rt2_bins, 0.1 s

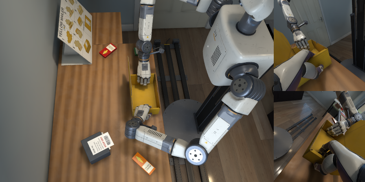R 394 -109 35, 0 -4 -100, -1 100 -4, 23, tips 15 29 123, 21 65 124, 4 69 123, -12 67 122, -28 69 110. L 394 117 24, -40 -20 -90, 21 93 -30, 0, tips 23 -50 119, 20 -67 125, 3 -62 124, -12 -58 121, -28 -62 109. Camera 568 620 1256, -8 -47 -88, -100 8 5

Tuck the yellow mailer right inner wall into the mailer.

0 128 128 128 129 133 130 229 128 130 127 128 127 128 128 128 128 128 128 128 128 128 128 128 128 128 128 128 128 255 128 128 128 128 128 128 128 128 128 128 128 128 128 128 128
